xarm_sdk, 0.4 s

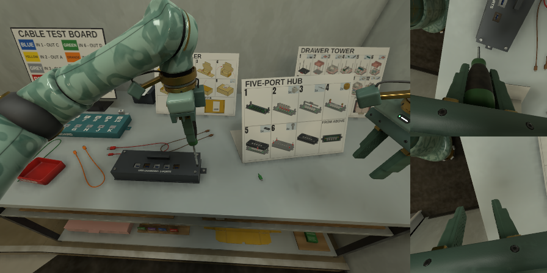R 377 -314 229, 0 -1 -100, 100 -1 0, 39. L 462 53 221, 0 -11 -99, 100 9 -1, 29. Base. Camera 171 4 475, 74 4 -68, 5 -100 0
right.set_servo_cartesian([377.3, -314.0, 229.4, -179.9, 0.3, 89.6])
right.set_gripper_position(305)
left.set_servo_cartesian([462.0, 53.1, 221.1, -179.4, 6.0, 95.4])
left.set_gripper_position(224)
base.move(0.0, 0.0, 0.0)

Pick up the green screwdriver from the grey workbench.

right.set_servo_cartesian([377.4, -313.8, 229.6, -179.9, 0.3, 89.6])
left.set_servo_cartesian([465.9, 57.3, 216.4, -179.9, -0.6, 51.3])
left.set_gripper_position(147)
base.move(-0.1, 0.0, 0.0)
